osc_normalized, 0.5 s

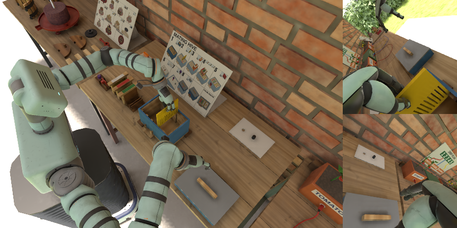R 476 -336 256, 0 0 -100, 92 -38 0, 81, tips 13 -10 103, 18 89 104, 3 90 105. L 518 -37 222, 0 -2 -100, -26 96 -2, 1, tips 13 -34 105, 18 -48 105, 3 -48 105. Base. Camera 277 -548 1071, 24 47 -85, 89 -46 0

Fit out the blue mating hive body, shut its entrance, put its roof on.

[0.000, 0.000, 0.000, 0.000, 0.000, 0.000, -1.00, 0.000, 0.000, 0.000, 0.000, 0.000, 0.000, 0.000, 0.000, 0.000, 0.000, -0.006, -0.284, 0.000, 0.000, 0.000, 1.00, 0.000, 0.000, 0.000, 0.000, 0.000, 0.000, 0.000, 0.000, 0.000, 0.000, 0.000, 0.000]
